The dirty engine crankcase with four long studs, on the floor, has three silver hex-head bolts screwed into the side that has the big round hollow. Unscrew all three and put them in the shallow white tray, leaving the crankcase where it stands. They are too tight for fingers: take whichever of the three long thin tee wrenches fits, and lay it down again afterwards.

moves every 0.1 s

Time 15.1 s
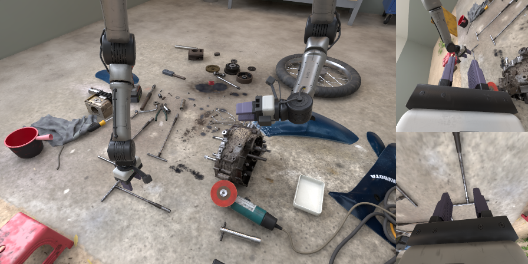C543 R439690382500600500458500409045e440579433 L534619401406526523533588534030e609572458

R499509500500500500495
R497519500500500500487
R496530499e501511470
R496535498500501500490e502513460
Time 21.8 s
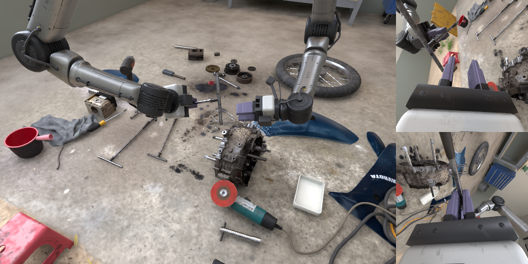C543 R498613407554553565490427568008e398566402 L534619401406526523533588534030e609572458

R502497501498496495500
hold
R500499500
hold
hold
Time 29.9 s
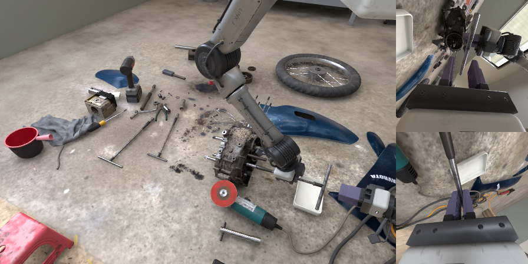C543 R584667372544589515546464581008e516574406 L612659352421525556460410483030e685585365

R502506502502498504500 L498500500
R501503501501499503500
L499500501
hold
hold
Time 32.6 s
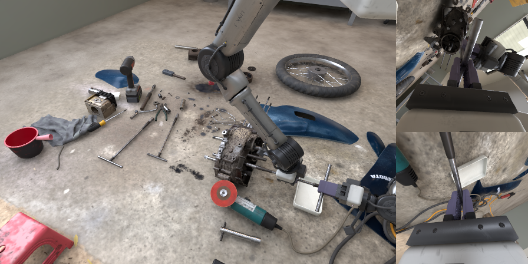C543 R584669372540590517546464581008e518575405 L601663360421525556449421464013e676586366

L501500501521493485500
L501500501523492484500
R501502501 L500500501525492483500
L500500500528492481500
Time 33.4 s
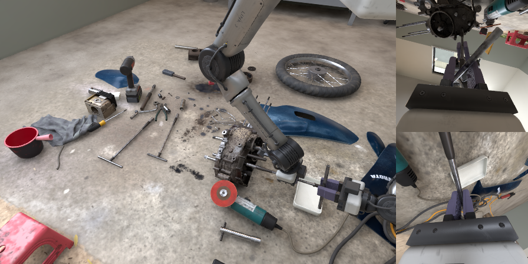C543 R585669372541590517546463581008e518576405 L601663360421525556446515417023e675586367

L500500500534489475500
L500500500522493484500
L500500500516495489500
L500500500509497494500
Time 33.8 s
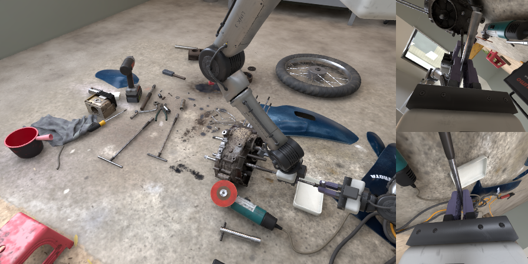C543 R585669372541590517546464581009e519576405 L601663360421525556461551423010e675586367

hold
hold
R500499500500500500500
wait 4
R500500500 L500500500515495489500
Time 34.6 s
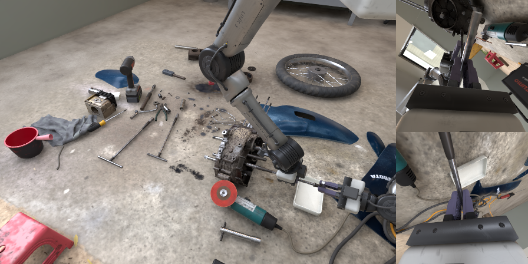C543 R585669372541590517546464581008e519576405 L601663360421525556463553424010e675586367

L500500500531490479500
R500501500 L500500500537488474500
R500502500 L500500500537488474500
L500499500538488474500
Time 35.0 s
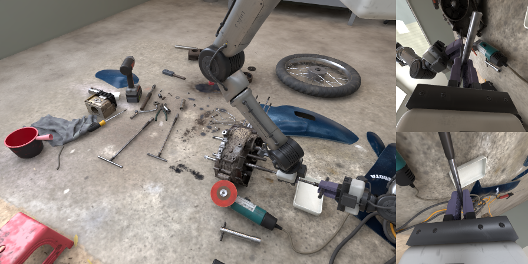C543 R586669373541589518545463582009e518576405 L601663360421525556502592461010e675586367

R500503499 L500499500538488474500e497500503
R500503499 L500499500538488474500
L500499500535489476520
R500503499 L500498500523493485500
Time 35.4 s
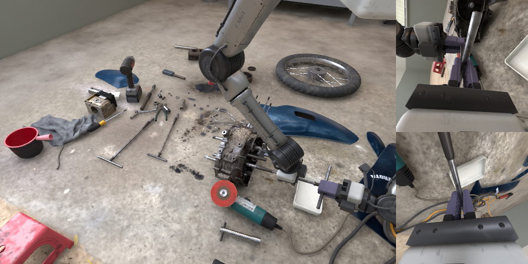C543 R586670373542589517544463582009e519576405 L601663360421525556539591513010e674586368

L499498500509497494500
hold
hold
hold
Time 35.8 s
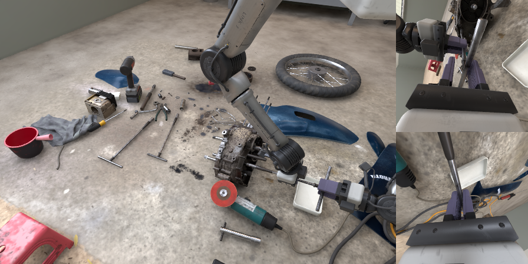C543 R586670372540590518546464581008e519576405 L601663360421525556541590517030e674586368

L503500499498500501500
L513496492490503507500
L523493485479506515500
L519495487466511524500
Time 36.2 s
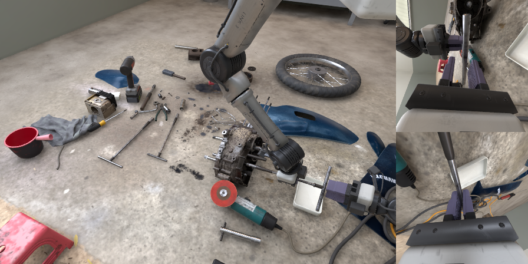C543 R586670372540590518546464581008e519576405 L607661356421525556527596494030e678586367

L508498495457514530500e505500499
L499499500453515533500e499500500
L497500502452515534500
L499500501452516534500
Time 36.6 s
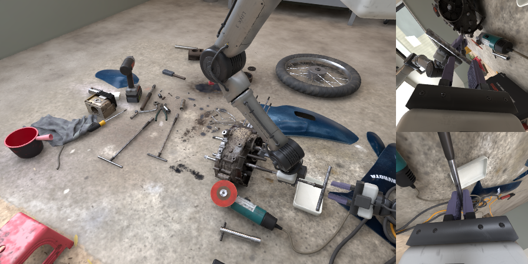C543 R586670372540590517546464581008e520576405 L607661356421525556475571434030e680585367

L501500500452516534500
L501500500451515534500
L500501500452515534500e500500501
L500500500452515534500
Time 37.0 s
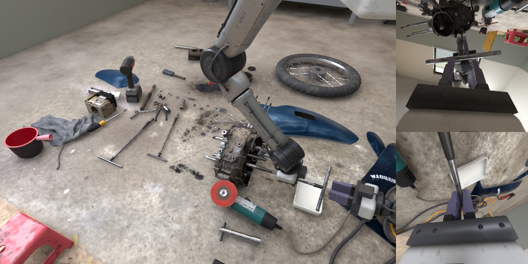C543 R586670372540590518546464581008e519576405 L608661355421525556441493420030e681586366

L499500500452515534500
L500500501451515534500
L498501502453515533500
L488504509461512527500
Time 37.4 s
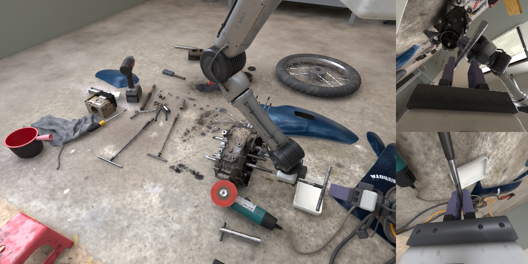C543 R586670372540590518546464581008e519576405 L607661356421525556449422464030e681586365

L478507516472509520470
L481505514485505511500e483502505
hold
L500500500499500500500
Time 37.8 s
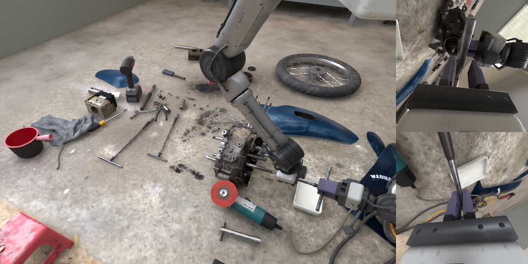C543 R586670372540590517546464581008e519576405 L601663360421525556460410483028e675586367

L502500500
hold
hold
hold
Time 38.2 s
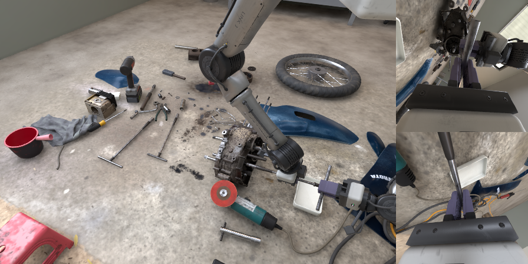C543 R585670372541590517545464581008e519576405 L601663360421526556459410484010e676586367

hold
hold
L499499500520494487500
L499499500540487473500
L499499500548485467500
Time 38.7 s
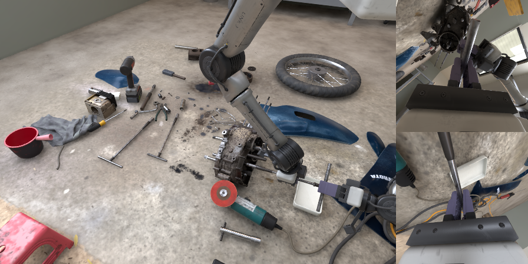C543 R586670372541590517545463581009e519576405 L601663360421525556443435449010e675586366

L500499500548485466500e498499502
L500499500549484465500
L500500500549484465500
L500501500549484466500
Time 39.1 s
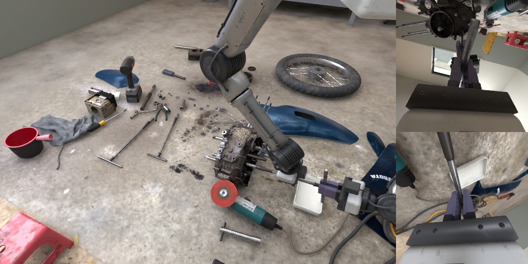C543 R586670372541590517546464581009e519576405 L601663360421525556446516417010e675586367

L500500500548485466500
L500500500549485466500e497500503
L500500500549484466500
L500500500549484466500
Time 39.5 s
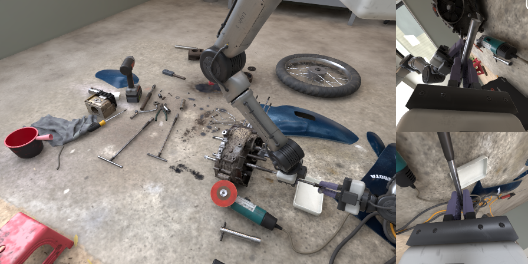C543 R586670372541590517546464581009e519576405 L601663360421525556483579441010e674586368

L500500500549484466500
L500500499549485466500
L500500499545486468520e496500503
L500500500529491479500
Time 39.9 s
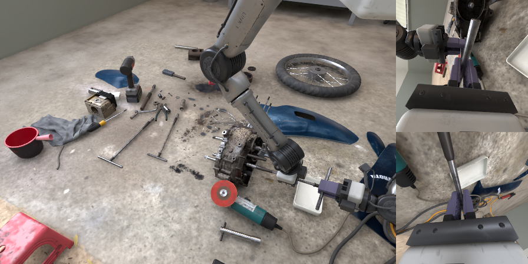C543 R586670372541590517546463581009e519576405 L601663360421525556538592512010e674586369

L500500500511496492500
L500500500
hold
hold
